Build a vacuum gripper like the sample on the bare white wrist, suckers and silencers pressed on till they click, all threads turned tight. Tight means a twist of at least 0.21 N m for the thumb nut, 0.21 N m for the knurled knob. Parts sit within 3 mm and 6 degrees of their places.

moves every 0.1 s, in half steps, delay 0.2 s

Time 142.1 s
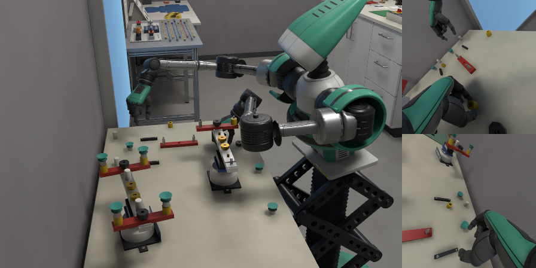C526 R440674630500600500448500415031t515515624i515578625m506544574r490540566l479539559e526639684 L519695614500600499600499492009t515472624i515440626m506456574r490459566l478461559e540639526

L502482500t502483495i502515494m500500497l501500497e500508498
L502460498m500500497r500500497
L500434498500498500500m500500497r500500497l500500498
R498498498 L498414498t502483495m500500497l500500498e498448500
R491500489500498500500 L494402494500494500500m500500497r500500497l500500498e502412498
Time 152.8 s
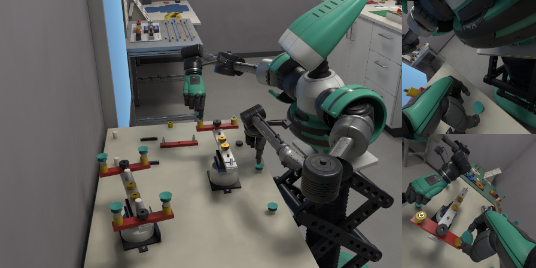C526 R498651587499600495510495401009t516529624i516562625m506545562r490542556l478542551e526635683 L549684570501600500475501403031t515485625i515422625m506456574r490460566l479461559e573644470

R502492500
hold
hold
hold
R502494500t501517495i502483494 L502518500t500492500i500505500
R502498500t500499500i500499500 L502536500
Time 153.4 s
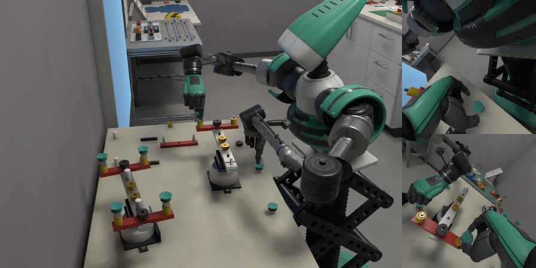C526 R498650587500600496511496401009t516529624i516562625m506545562r490542556l478542551e525635683 L549684570501600500475501403031t515485625i515422625m506456574r490460566l479461559e573644470

Ri500501500 L502544498i500505500
Rt501499500i501501500 L500540498t500494500i500505500
Rt501499500i501501500 L500528500t500495500i500505500
Rt500498500i500502500 L502514502t500495500i500505500
Rt500492500i500509500m500499504r500500503l500499503 Lt500494500i500505500
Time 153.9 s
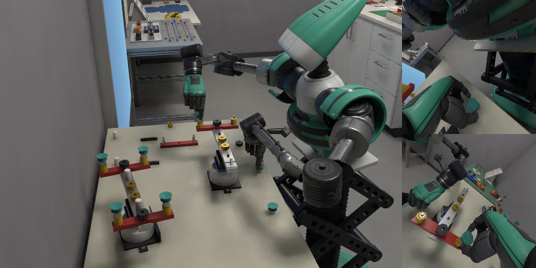C526 R498650587500600496511496401013t515527624i516564625m506545562r490542556l478542551e525635683 L549692569501600500475501403019t515477625i515428625m506456574r490460566l479461559e574648470

Rt499489500i499514500m500498507r500499504 L500502500t500494500i500505500
R500500500t499492500i499510500m500499508r500498508l501498506 Lt500497500i500505500
Rt500496500m500500506l500499504 Lt501488496i502513496m500500499r500499499l500500499
Rm500500505l500500503 Lt502475490i504525490m500500497r500500497l501500497
Rr500500502l500500502 Lt504465483i506533484
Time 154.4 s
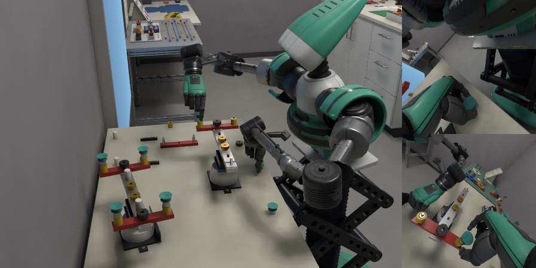C526 R498650587500600496511496401029t515517624i515577625m506543569r490541561l478540554e525635683 L549694570501600501475501403011t515471625i515433626m507456574r490460566l479461559e574649470

Rl501499503 L502498500t504466484i505531485m500500497r500500497l501499497
Rr500500501l501500501 Lt504467485m500500497r500500497l501499498
R500496500l500500501 L500496500m500500497r500500497l500500498
R500480500 L500480500m500500497r500500497l500500498
R500460504 L500460500
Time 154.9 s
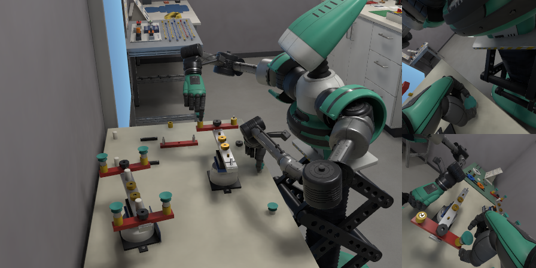C526 R498650587500600496511496401030t515516624i515578625m506543574r490540565l479539559e525635683 L549694570501600500475501403007t515468624i516436625m507456570r490460562l479460556e574649470

R493450514 L500434502m500500497r500499497l500499498e490468501
R486454527 L500416504500502500500e484460505
R473476550502500500500 L495402508500506500500m500500497l500499498e475458512
R461502572502498500500 L489400515500510498500e462462526
R453524583502498500500 L476402529500518498500t505468486m500499498r500499499l500499499e447462543
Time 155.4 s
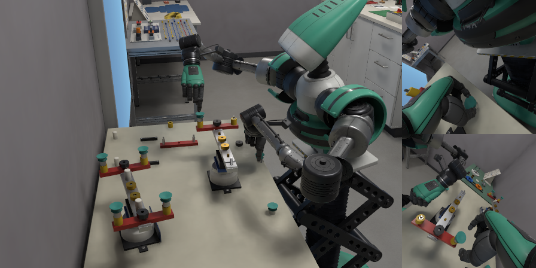C526 R496641590499600496511496401030t515516624i515578625m506543574r490540566l478539559e525632682 L549681570500600501474501403007t515468624i517436625m507456566r490459558l479460553e572643471

R450538587502498500500 L467408540500524498500
R452550585504498500500 L459420549500530500500
R457562579504498500500 L452432555502534500500r499499499
R463574570 L450442557502536498500
R468584558502498500500 L452450557502536498500
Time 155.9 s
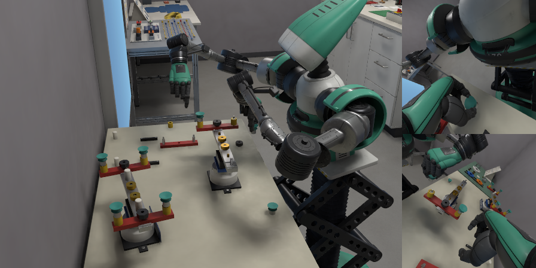C526 R484648610499600498512498401030t515516624i515578625m506543574r490540566l478539559e530635689 L542657577501600501458501409008t515468624i517436625m507455563r490458556l478458551e558634483

R477594539502498500500e519514515 L459464551500532500500
R486600523 L465478542500526500500e473478572
R495594512 L476498527500518500500
R500582504 L489514513502510502500
R500562500 L496516506t506468486i504531486r500499500
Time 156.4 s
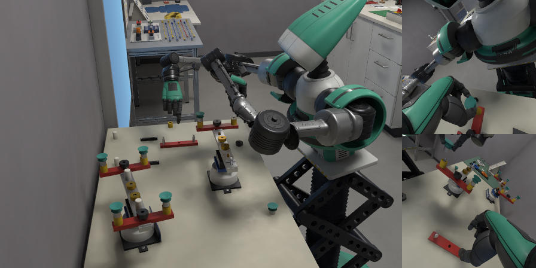C526 R475671623500600499513499401030t515516624i515578625m506543574r490540566l478539559e536639693 L530646591503600501433503426008t515468624i517436625m507455563r490458556l478458551e544628505

R500542500
R500520500
R502506500
R502500500
hold
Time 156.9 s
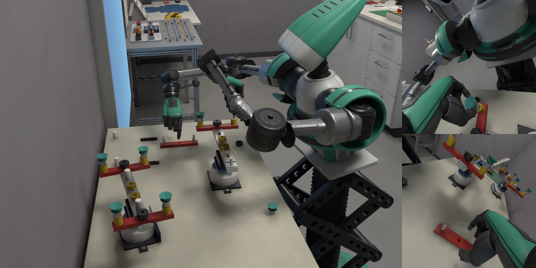C526 R475685623499600499513499401030t515516624i515578625m506543574r490540566l478539559e537643694 L528648592502600502430503429008t517468624i516436625m507455563r490457556l478458551e543629508

hold
L498500498
L496500496502500498500
L496504496
L500508498
L502510500
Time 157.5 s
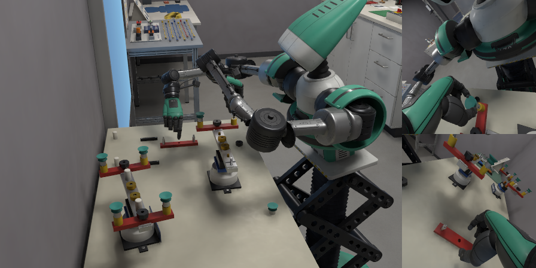C526 R475686623499600499513499401030t515516624i515578625m506543574r490540566l478539559e537643694 L527648592502600503430503429008t517468624i516436625m507455563r490457556l478458551e543629507

L500510502
L500510500
L500512500
L500512500
L500512500
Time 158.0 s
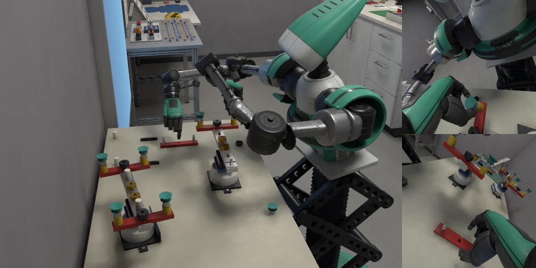C526 R475685623499600499513499401030t515516624i515578625m506543574r490540566l478539559e537643694 L527650592503600503430504429008t517468624i516436625m507455563r490457556l478458551e543631507

L500514500
L500518500
L500522500
L500526500t503468485
L498500500
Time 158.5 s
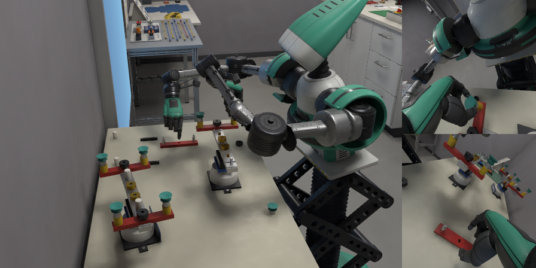C526 R475685623499600499513499401030t515516624i515578625m506543574r490540566l478539559e537643694 L527652592502600504430504429008t517468624i516436625m507455563r490457556l478458551e543632507

hold
L500502500500500500500
hold
L500500500
hold
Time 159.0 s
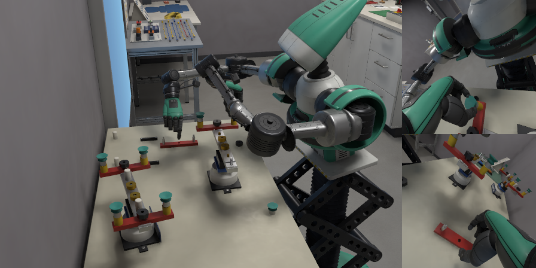C526 R475686623499600499513499401030t515516624i515578625m506543574r490540566l478539559e537643694 L527652592503600503430504429007t517468624i516436625m507455563r490457556l478458551e543632507

hold
L500496500
L500492500
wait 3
R502518500t500505500i500495500 L500496500t501481494i502518494
R502538498 L500498500t500498500i500502500
R502546498i500495500 Lt500501500i500499500
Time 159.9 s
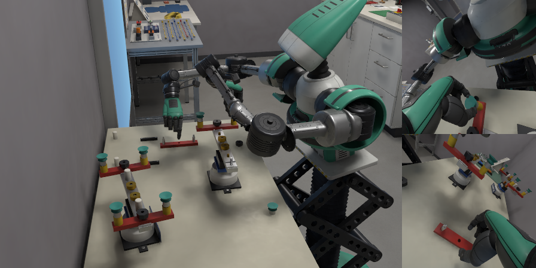C526 R475686623499600499513499401030t515516624i515578625m506543574r490540566l478539559e537643694 L527652592503600503430504429008t517468624i516436625m507455563r490457556l478458551e543632507

R500540500t500504500i500495500 Lt500501500i500499500
R500528500i500495500 Lt500501499i500499499
R500516500t500503500i500495500 Lt500502500i500499500
Rt500504500i500495500 Lt499510500i500492500m500501504r500501502l500501501
Ri500495500 Lt499513500i500487500m500500506r500501504l500501503
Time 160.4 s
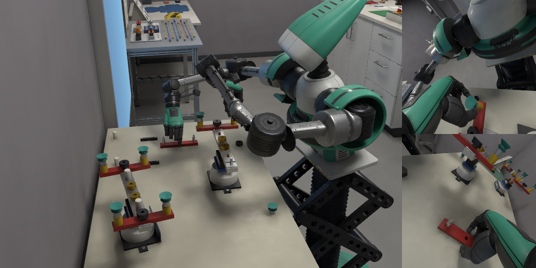C526 R475695623499600499513499401019t515522624i515569625m506543574r490540566l478539559e538645694 L527651592502600503430504429012t517471624i516432625m507455563r490457556l478458551e543632507

Rt500504500i500495500 Lt499510500i499490500m500500506r500503505l500501503
Rt500504500i500499500 Li499497500m500500506r500501506l501502505
Rt500504500i500501500 Li499502500m500501505r500500504l501501503
Rt500508498i501489497m500500499r500500499l501500499 Li500502500r500499503l500500503
Rt501518494i503478492m500500497r500500497l501500498 Lr500500502l500500502
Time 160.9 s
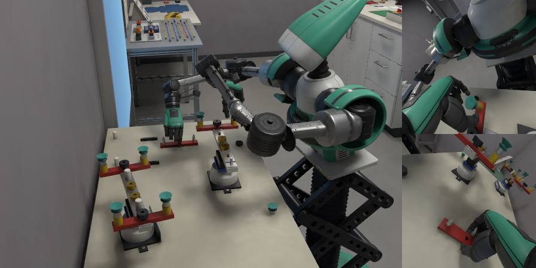C526 R475696623499600499513499401013t515527624i515566626m506543574r490540566l478539559e538645694 L527651592502600503430504429030t515483624i515421625m507456571r490460563l478461556e543632507

Rt502526490i505470487l501500497
Ri505473488m500500497r500500497 Lm500500501r500501501l501500501
Rt503527490i505473489m500500497r500500497l500500498 Lr500501501l501500501
R502494500m500500497l500500498 L502496498
R500476500m500500497r500500497l500500498 L502480496
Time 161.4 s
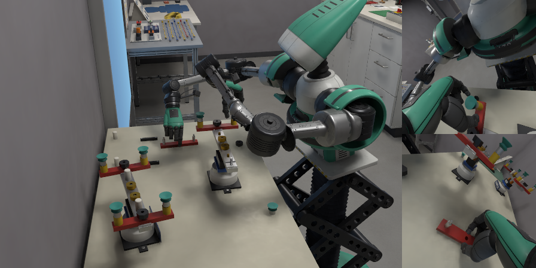C526 R475696623499600499513499401010t515528624i517563625m506543570r491540562l479540556e538645694 L527651592503600503430504429029t515484624i515423625m507457574r490460565l479461559e543632507

R500452500 L503462492500498500500
R500422498m500500497r500501497l500501498 L506458472500492500500
R502400496 L512468445500484500500e520486445
R505386492m500500497r499501498l500501498 L518486415498478500500e536498414
R505382488 L521506397498472500500e551512397
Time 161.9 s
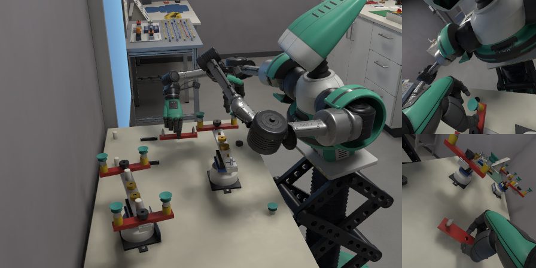C526 R475684623499600499513499401010t516528624i515563625m507543566r491540558l479540553e537644694 L528645588502600503433504426029t515484624i515423625m507457574r490460566l479461559e544630505

R507382480 L521520389498470500500e565524390
R512388471m500501499r500502499l500501499e471472478 L521526389498470500500e577526393
R519398451e470472474 L519528391498470500500e589524402
R528410434e466474468 L519530391498470500500e598522410
R536430416e464480464 L521534391498470500500e605520421
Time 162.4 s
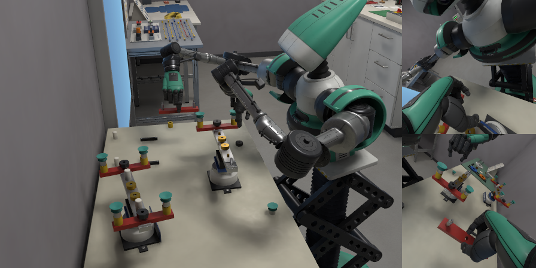C526 R478655618499600499513500401010t516528624i515563625m507544563r490542556l478541551e533637691 L534648562501600503454503412029t515484624i515423625m507457574r490460566l479461559e560633480

R540450402e462484461 L521536391498470500500e613516431
R543468395e463486457 L521536391498472498500e618508444
R545482393e465488454 L521536393498472498500e619502456
R545490393e465490452 L521536395498472498500e622494468
R545498393e464492444 L521540395498470500500
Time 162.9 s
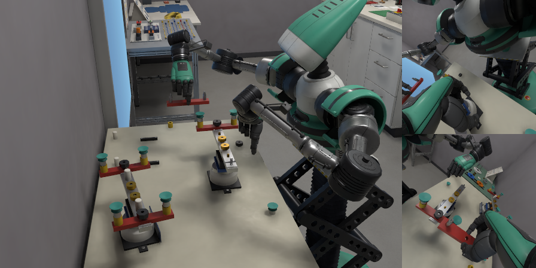C526 R489640595499600500513500401010t516528624i515563625m507544563r490543556l478542551e524632681 L541657533501600502479502402029t515484624i515423625m507457574r490460566l479461559e589637462

R545502391e466492442 L519544397498472500500
R545506391e468490438 L518548401498474498500
R545508391e470490434 L515554417498478498500
R543512393e473490428 L510558437498482500500
R543516393e477490426 L506552464498490500500
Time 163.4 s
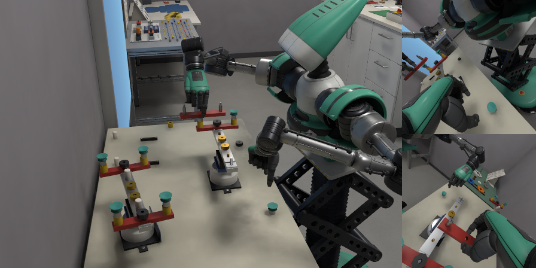C526 R502641567500600500514500401010t516528624i515563625m507544563r490543556l478542551e516629666 L547668507501600502504502400029t515484624i515423625m507457574r490460566l479461559e620634458

R543516393 L503540486
R543520393 L500522498
R543524395 L500508500
R538526404
R533530420e498500434
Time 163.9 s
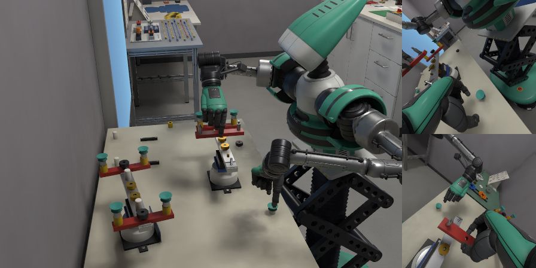C526 R515646539500600501514501401010t516529624i515563625m507544563r490543556l478542551e511627644 L548679501501600501510501401029t515484624i515423625m507457574r490460566l479461559e628633459

R521532447e500502462
R510532475
R500520494
hold
hold
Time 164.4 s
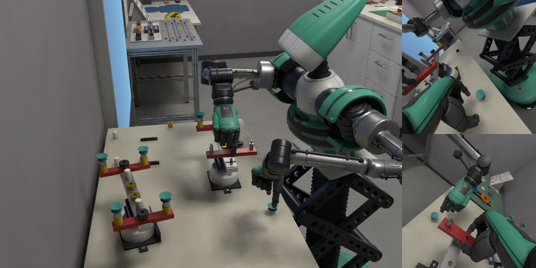C526 R522654525500600500513500401010t516529624i515563625m507544563r490543556l478542551e511627630 L548679500501600501510501401029t515484624i515423625m507457574r490460566l479461559e628633459

hold
hold
R500502500498498500500
R500506500498496500500
R500508502
R500510502
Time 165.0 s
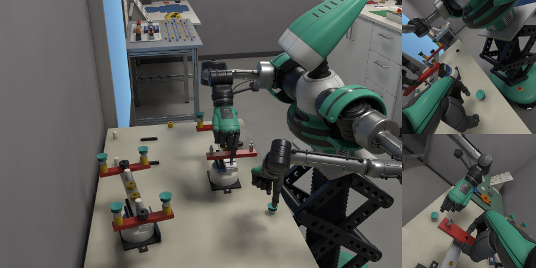C526 R522655525500600499514499401010t516529624i515563625m507544563r490543556l478542551e511628630 L548679500501600501510501401029t515484624i515423625m507457574r490460566l479461559e628633459

R500510500
R500510500500498500500
R500510500
R500512500
R500510500
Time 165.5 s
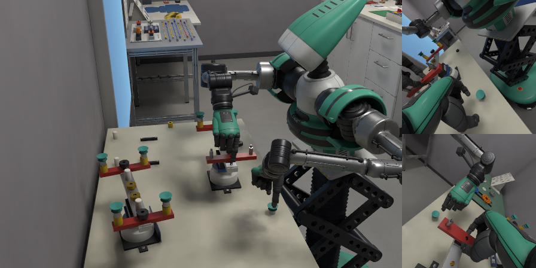C526 R522657525500600499516499401010t516529624i515563625m507544563r490543556l478542551e510630630 L548679501501600501510501401029t515484624i515423625m507457574r490460566l479461559e628633459

R502510502
R502510502
R500510500
hold
hold
